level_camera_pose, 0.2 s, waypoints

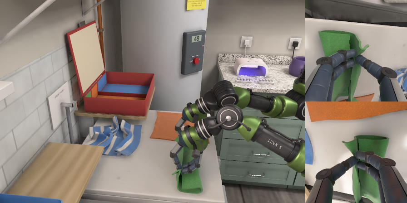R 128 561 866, -26 96 3, 96 27 -13, 0, tips 0 -7 143, 12 7 145, -12 7 145. L 101 562 701, -27 96 3, -95 -27 13, 0, tips 0 8 143, 12 -8 145, -12 -8 145. Base. Camera 628, 0 42 91, 100 -1 0
R532640467474596503596527487000t500500500i500500500m500500500 L525640425473596503405473513000t500500500i500500500m500500500 B500500500

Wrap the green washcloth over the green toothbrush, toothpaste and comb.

R535640466464593505593536488000t500509495i500492497m500492496 L528640425464593505407464512000t500489495i500509497m500508496
